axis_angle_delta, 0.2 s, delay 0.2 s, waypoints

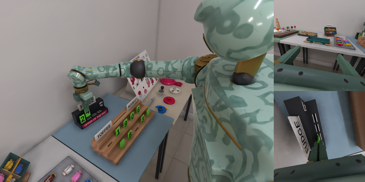R 667 -281 102, -1 0 -100, -85 52 1, 3. L 277 376 82, 97 -22 -7, -23 -97 -13, 110. Base. Camera 298 301 645, 13 -82 -56, -99 -16 0

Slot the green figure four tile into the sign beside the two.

right position: 0.0 0.2 -1.2; rotation: -0.30 -0.09 0.95 0.6; gripper: 0.0
left position: 0.0 -0.1 0.0; rotation: 0.52 -0.54 0.66 0.2
base: 0.0 0.0 0.0
